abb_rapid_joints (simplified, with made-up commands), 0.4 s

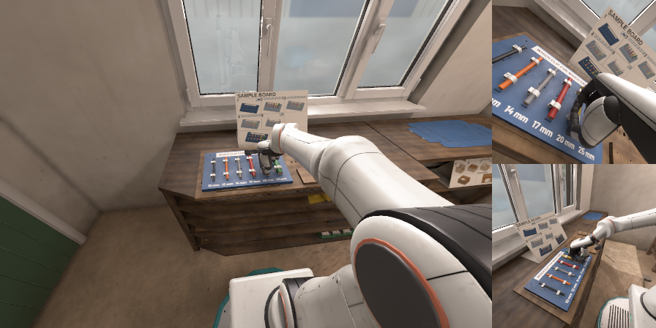R joints 4 -11 126 -3 32 -16, 555 -1 53, 1 0 -100, 100 1 1, 0, tips 24 56 153, 28 72 154, 9 64 90, -14 61 81, -31 59 73. Torso joints 284. Base. Head -7 42. Camera 22 146 578, 74 -9 -67, -12 -99 0
MoveAbsJ [3.6,-10.8,125.7,-3.2,32.1,-15.8], v10, fine, tool0;
g_MoveTo 0.0;
Set_thumb [24.0,56.0,152.6];
Set_index [27.7,71.9,153.9];
Set_middle [9.3,63.8,90.3];
Set_ring [-14.2,60.9,80.9];
Set_little [-31.4,59.1,73.4];
Set_torso [284.4];
Set_base [0.0,0.0,0.0];
Set_head [-7.0,42.0];

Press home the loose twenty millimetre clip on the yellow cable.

MoveAbsJ [5.3,-11.6,123.4,-3.3,36.7,-19.3], v60, fine, tool0;
Set_thumb [25.5,63.0,151.1];
Set_index [28.1,67.8,153.4];
Set_middle [9.3,64.0,89.9];
Set_ring [-14.2,60.9,78.9];
Set_little [-30.2,58.9,73.2];
Set_head [-7.0,41.9];
